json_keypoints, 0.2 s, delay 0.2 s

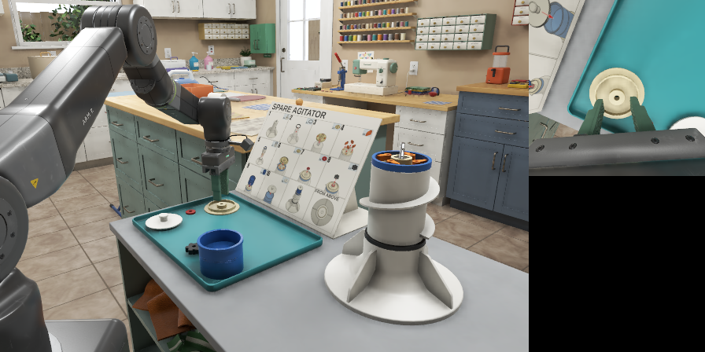R 743 -202 50, 0 0 -100, -95 32 0, 39. Base. Camera -296 -319 437, 95 0 -31, -1 -100 -2
{"arm": {"points": [743.7, -201.6, 169.7, 771.2, -211.5, 49.6, 715.7, -192.5, 49.7]}, "base": [0.0, 0.0, 0.000]}

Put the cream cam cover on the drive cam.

{"arm": {"points": [742.6, -201.3, 143.9, 762.9, -208.2, 24.0, 723.4, -195.1, 23.8]}, "base": [0.0, -0.1, 0.000]}
